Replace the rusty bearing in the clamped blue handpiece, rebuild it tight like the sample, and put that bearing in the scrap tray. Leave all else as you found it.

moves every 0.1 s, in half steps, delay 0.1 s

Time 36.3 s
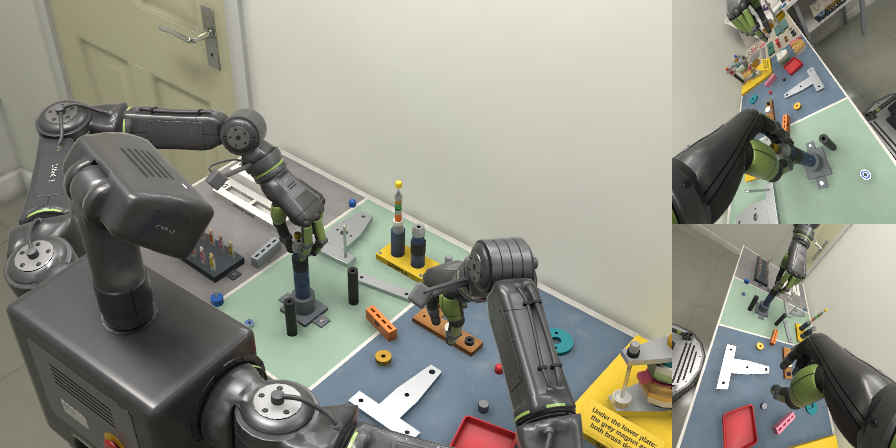C539 R532731474500600500462500592016t515525625i515568626m506543574r490540566l479539560e551709384 L477745536499600500412499548013t515467624i524441626m506438625r490460558l479460553e383697560

L500496500500422500500
L500496500500422500500i498509497r499499499l500499499e507456492
L500496500500420500500t502490497i498507497m500505498
L500496500500416500500t501491497r499498499e542460494
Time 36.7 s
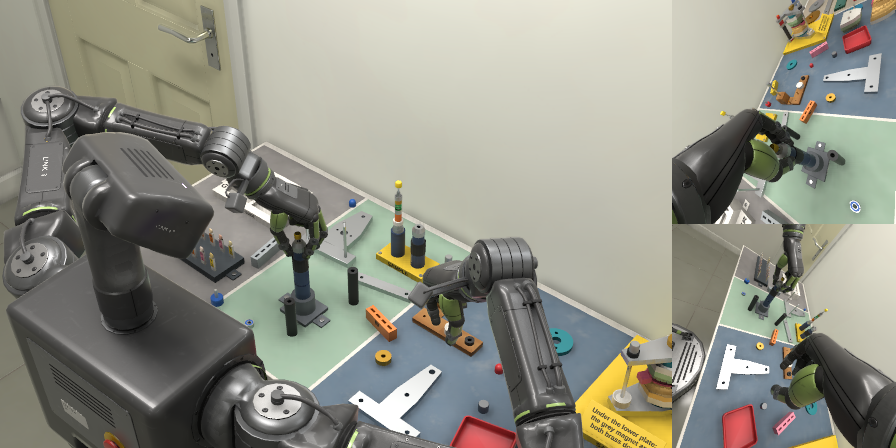C539 R532731474500600499461500592016t515525625i515568626m506543574r490540566l479539560e551709384 L477745536499600500400499490013t515468624i524441626m506438625r490459557l479459551e380689558

L500498500500410500500
L500498500500402500500t501490497i499507498
L500496500500398500500i499506498e599462485
L499496502500396500500t502489497
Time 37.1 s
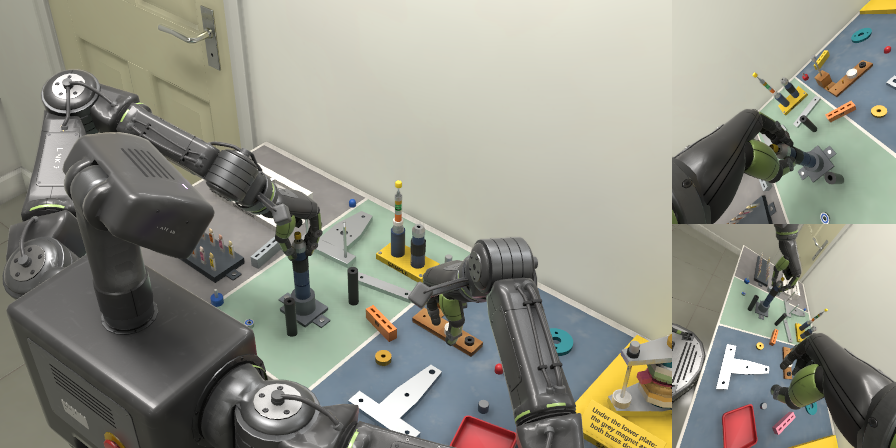C539 R532731474500600499461500592016t515525625i515568626m506543574r490540566l479539560e551709384 L478745537499600500428499431014t515468624i524441625m506438625r490457556l478459551e393682557

L499498502500396500500t502487496i498507498e603474474
L499498502500396500500t502485496m500506498
L498498499499396502500t502485495i498508497e587478462
L496500499497396501500e579462449
